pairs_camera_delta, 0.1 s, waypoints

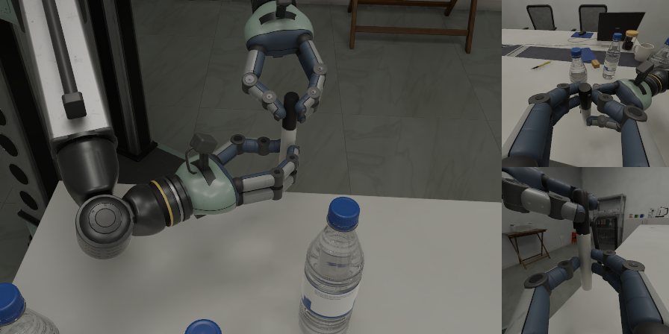R 41 -18 711, 84 -35 41, 54 58 -61, 12, tips 0 -15 145, 12 14 146, -12 14 146. L 49 -74 671, 11 92 -38, -99 11 -4, 9, tips 0 14 144, 12 -11 146, -12 -13 146. Camera 624, 1 -74 -68

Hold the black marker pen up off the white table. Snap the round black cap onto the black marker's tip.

R: position x=+0 y=-2 z=-3 rotation rx=+0.1 ry=+0.2 rz=-0.2 grip=-11 thumb thumb_x=+0 thumb_y=+23 thumb_z=-11 index index_x=+0 index_y=-18 index_z=-8 middle middle_x=+0 middle_y=-18 middle_z=-8 | L: position x=-2 y=+6 z=+5 rotation rx=-0.2 ry=+0.1 rz=+0.2 grip=-9 thumb thumb_x=+0 thumb_y=-22 thumb_z=-10 index index_x=+0 index_y=+18 index_z=-9 middle middle_x=+0 middle_y=+21 middle_z=-10
